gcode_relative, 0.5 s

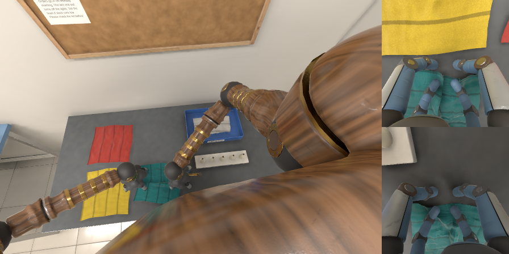R 247 -52 838, -2 -9 -100, -33 94 -8, 48, tips 0 -37 179, 36 0 179, 0 31 176, -33 0 177. L 357 180 838, 4 8 -100, 94 34 7, 50, tips 0 38 179, 37 0 178, 0 -32 177, -32 0 177. Base. Head -28 64. Camera 89 -28 1862, 39 -20 -90, -46 -89 0

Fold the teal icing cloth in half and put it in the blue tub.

T1 G91 G1 X0.0 Y0.0 Z0.0 A0.0 B0.0 C0.0 S75.6
T1 M100 (middle) 0.7 14.2 2.3
T1 M100 (ring) -9.2 -0.2 2.3
T2 G91 G1 X0.8 Y-1.1 Z0.4 A0.0 B0.0 C0.0 S58.4
T2 M100 (thumb) 0.0 -1.1 0.0
T2 M100 (index) -1.4 0.1 -0.1
T2 M100 (middle) 0.0 2.2 -0.8
T2 M100 (ring) 2.6 -0.2 -0.6
